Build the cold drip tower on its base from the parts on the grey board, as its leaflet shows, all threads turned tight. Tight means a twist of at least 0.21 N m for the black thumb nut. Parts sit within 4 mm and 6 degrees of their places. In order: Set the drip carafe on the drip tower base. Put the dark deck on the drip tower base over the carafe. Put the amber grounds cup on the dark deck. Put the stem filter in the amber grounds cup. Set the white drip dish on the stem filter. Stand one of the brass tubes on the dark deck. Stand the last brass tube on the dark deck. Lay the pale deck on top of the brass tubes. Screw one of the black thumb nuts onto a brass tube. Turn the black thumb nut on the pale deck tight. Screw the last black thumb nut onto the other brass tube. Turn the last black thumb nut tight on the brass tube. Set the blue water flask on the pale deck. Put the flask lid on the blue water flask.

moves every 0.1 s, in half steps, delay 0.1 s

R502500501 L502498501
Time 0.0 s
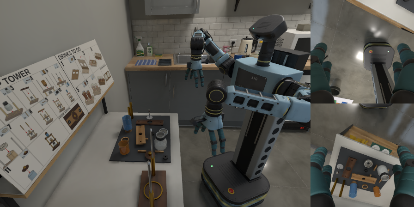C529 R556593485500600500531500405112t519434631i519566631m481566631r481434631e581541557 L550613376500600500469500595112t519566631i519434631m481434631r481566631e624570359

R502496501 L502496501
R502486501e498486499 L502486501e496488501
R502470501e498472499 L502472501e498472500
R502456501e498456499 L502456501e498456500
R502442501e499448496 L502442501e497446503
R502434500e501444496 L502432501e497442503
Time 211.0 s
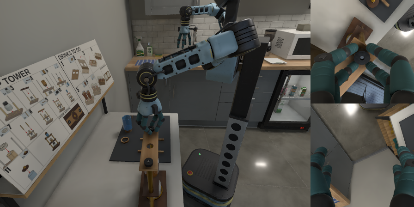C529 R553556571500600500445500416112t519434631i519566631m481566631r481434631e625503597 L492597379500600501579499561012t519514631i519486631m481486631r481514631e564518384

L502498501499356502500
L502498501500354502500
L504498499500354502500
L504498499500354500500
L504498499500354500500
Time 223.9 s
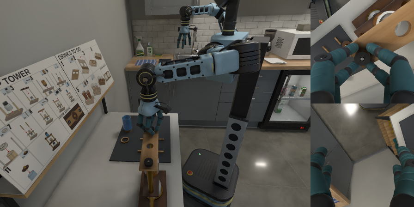C529 R553556571500600500445500416112t519434631i519566631m481566631r481434631e625503597 L492597378501600499447500415012t519514631i519486631m481486631r481515631e567530379

L502496501500352502500r500499500
L502496500500352500500
L504498501500352500500
L504498501500354500500e497484505
L502498501500354500500
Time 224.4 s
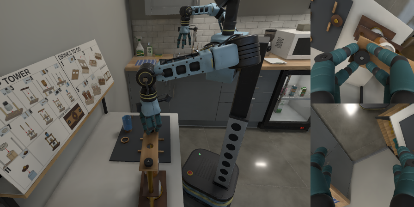C529 R553556571500600500445500416112t519434631i519566631m481566631r481434631e625503597 L492597379501600500551499414012t519514631i519486631m481486631r481514631e566526380

L502498500500354500500
L502498500500354502500
L504498501500352502500
L504498501500352502500
L504498501500354500500
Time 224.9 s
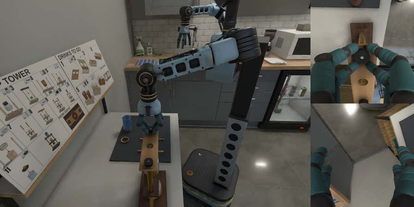C529 R553556571500600500445500416112t519434631i519566631m481566631r481434631e625503597 L492597379501600501600499505012t519514631i519486631m481486631r481514631e565522382

L502498501500354500500
L504498499500354500500
L504498501500352500500
L504498501498352500500
L502498501498354500500
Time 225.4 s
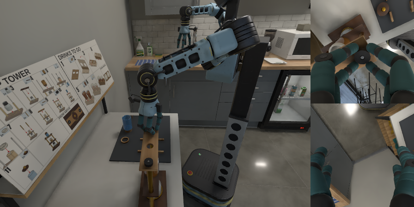C529 R553556571500600500445500416112t519434631i519566631m481566631r481434631e625503597 L492597379500600501542499591012t519514631i519486631m481486631r481514631e563515385

L502498501498354500500
L502498500500354502500
L502498500500354502500
L502498501500354500500
L504498501500360500500
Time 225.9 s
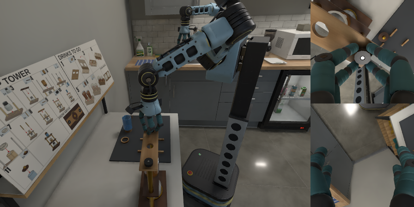C529 R553556571500600500445500416112t519434631i519566631m481566631r481434631e625503597 L492597379499600500439499580012t519514631i519486631m481486631r481514631e560507390

L504498501498400500500
hold
hold
L504498499500496500500
hold
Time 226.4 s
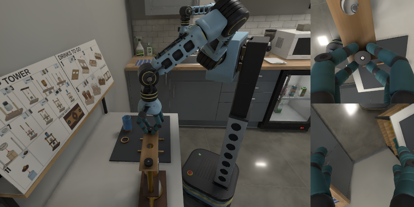C529 R553556571500600500445500416112t519434631i519566631m481566631r481434631e625503597 L492597379499600499403500526012t519514631i519486631m481486631r481514631e556502394

hold
L502498501500506500500t500495500i500504500m500504500r500496500
L502498501500518500500
L502498501500556500500r500496500
L504498499500594500500t500497498i500505498m500505498r500494498
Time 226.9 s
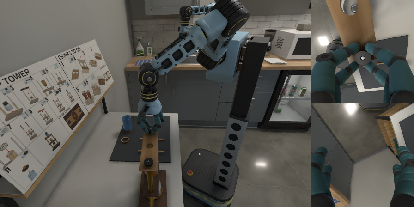C529 R553556571500600500445500416112t519434631i519566631m481566631r481434631e625503597 L492597379500600499404500529006t519511631i519488631m481488631r481512631e556503394

L504498499500620500500t500490495i500515493m500515493r500485493
L504498499500630500500t500485493i500523488m500522488r500477488
L502498501500634500500t499487494i500519490m500519490r500479489
L502498501502636500500r500481490
L502498501502636500500t499494497i500513493m500513494r500484492
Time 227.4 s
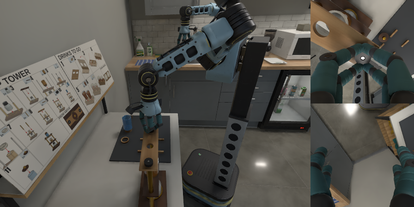C529 R553556571500600500445500416112t519434631i519566631m481566631r481434631e625503597 L492597378499600500456500590000t519503628i519496628m481496628r481507629e561509388

L504496501500634500500t499498499i500509496m500509496r500488495
L504496501500634502500t499500500i500506498m500506498r500491496
L505496503500636502500t499501501i500504499m500503499r500493498
L504498501500636500500t499502501i500502499m500502500r500495498
L504498501500632500500t499502501i500501500m500501500r500497499
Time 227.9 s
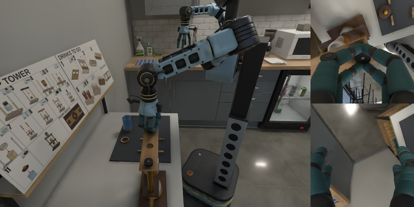C529 R553556571500600500445500416112t519434631i519566631m481566631r481434631e625503597 L491597379499600501552500586000t519504629i519495629m481495629r481507630e564517384

L504498501500612500500t499503501i500501500m500500501r500498499
L504498501500592500500i500499500r500499499
L506498501500578500500m500499500
L504500501500572500500t500503501i500499500m500499500r500499500
L504500501500568500500
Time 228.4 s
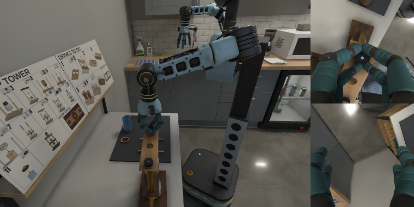C529 R553556571500600500445500416112t519434631i519566631m481566631r481434631e625503597 L492597379500600501598500522000t519506629i519493630m481494630r481508630e566521382

L504500499500568500500t500501501
L502500500500568500500i500502499
L502500500500568500500t500499500m500501500r500498499
L502500501500568498500r500499499
L502500501500568498500i500501500m500499500
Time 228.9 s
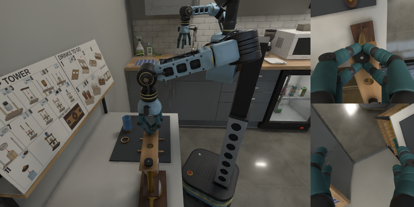C529 R553556571500600500445500416112t519434631i519566631m481566631r481434631e625503597 L492597379500600501596500471000t519507630i519492630m481493630r481508631e566524381

L502500501500570500500t499500501
L504500501500570500500
L504500501500568500500m500498501r500499500
L502500501500568500500t500501500i500501500
L502500501500568500500
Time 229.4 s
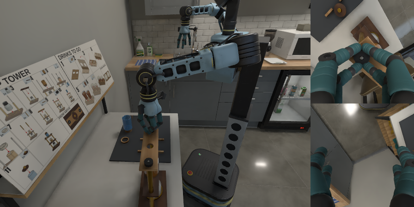C529 R553556571500600500445500416112t519434631i519566631m481566631r481434631e625503597 L492597379501600500569499428000t519506631i519491631m481493630r481508630e566526380

L504500501500570500500
L504500501500570500500r500499500
L504500501500568500500
L504498501500568500500r500499500
L504498501500566500500
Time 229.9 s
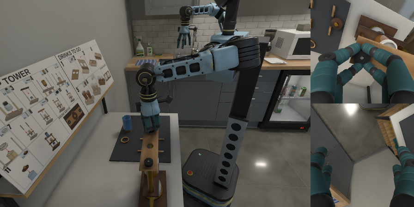C529 R553556571500600500445500416112t519434631i519566631m481566631r481434631e625503597 L492597379501600500526500403000t519506630i519490631m481494629r481509631e567528380

L504500501500554500500
L504500501500540500500
L504498501500486500500
hold
hold
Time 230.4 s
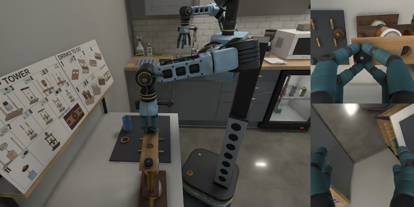C529 R553556571500600500445500416112t519434631i519566631m481566631r481434631e625503597 L491597379501600500494500400001t520507630i519489632m481496629r481510631e567529379

hold
hold
Lt499502500i500501499m500496501r500500499
Lt499507501i500496500m500491502r500505500
L504496501t499513501i500490500m500485502r500511500
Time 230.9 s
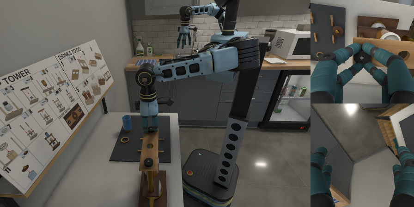C529 R553556571500600500445500416112t519434631i519566631m481566631r481434631e625503597 L492597379501600500504500400002t519508630i519490631m481494629r481510631e566528380

Lt500514500i500488500m500483502r500513500
Li500489500m500483502
Li500494500
Lm500497500
L502500500
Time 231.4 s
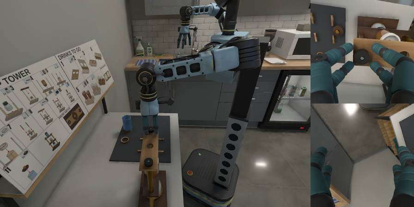C529 R553556571500600500445500416112t519434631i519566631m481566631r481434631e625503597 L492597379501600500504500400030t519523631i519477631m481476631r481523631e567528380

hold
hold
L502498501500480500500
L502498501500442500500
L502498501500404500500
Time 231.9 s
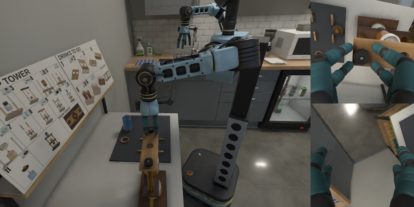C529 R553556571500600500445500416112t519434631i519566631m481566631r481434631e625503597 L492597379501600500510500401030t519523631i519477631m481476631r481523631e566528380

L504498501498382500500
L504498499498374500500
L504498501500372500500
L502498501500372502500
L502498500500372502500
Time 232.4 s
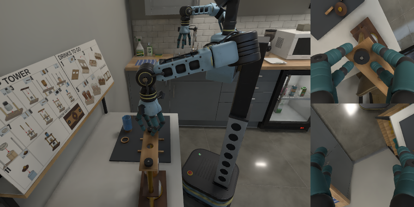C529 R553556571500600500445500416112t519434631i519566631m481566631r481434631e625503597 L492597379502600501583499444030t519523631i519477631m481477631r481523631e566525381

L504498499500374500500
L505498497500374500500
L507498494500372500500
L511498493498372500500
L512498491498392500500e506482509
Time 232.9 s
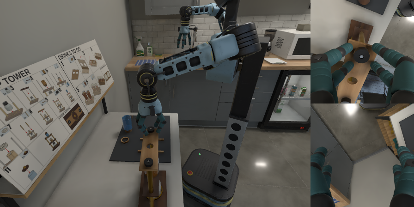C529 R553556571500600500445500416112t519434631i519566631m481566631r481434631e625503597 L492597378501600501594499534030t519523631i519477631m481477631r481523631e565520383

L516498490500432502500
L516498488500468502500
L514498488
L512498491
hold
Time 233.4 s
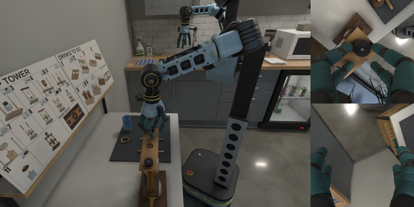C529 R553556571500600500445500416112t519434631i519566631m481566631r481434631e625503597 L494597376499600501573500568030t519523631i519477631m481477631r481523631e567517384

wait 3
L502498500
L502498500500498500500t500496501i500506500m500505500r500495500
L502500501500492500500
L505500503500484500500t500496500i500506500m500505500r500495500
L505500505500480500500t500499500i500501500m500505500r500495500
